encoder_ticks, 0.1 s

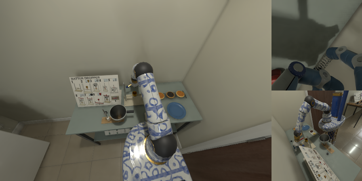R joints -5 55 -4 88 2 13 7, 683 12 44, 41 -3 -91, 91 -9 41, 39, tips 0 28 102, 18 16 147, -26 17 148. Torso joints 587. Base. Camera 14 135 805, 61 -13 -78, -21 -98 0
1990,2676,1998,3048,2075,2196,2126,39,0,28,102,18,16,147,-26,17,148,587,0,0,2048

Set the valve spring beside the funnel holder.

1985,2663,1995,3054,2076,2204,2128,35,0,28,103,15,11,147,-24,16,148,587,0,0,2048
